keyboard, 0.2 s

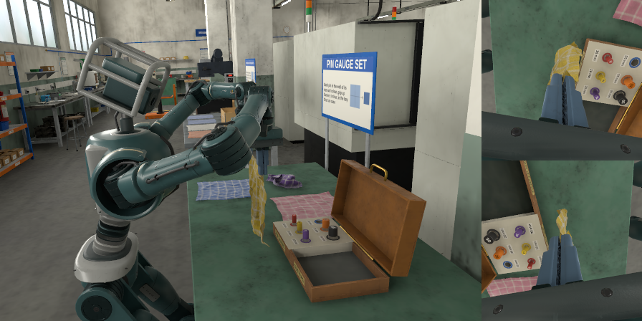R 49 310 1038, 0 100 0, -98 0 -21, 1. L 14 310 1275, 0 100 0, 99 0 11, 2. Base. Camera 634, -1 26 97, 100 5 0

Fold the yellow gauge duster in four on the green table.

R> d1 r10 w12 e2 x1 L> d1 r10 w14 q2 x2
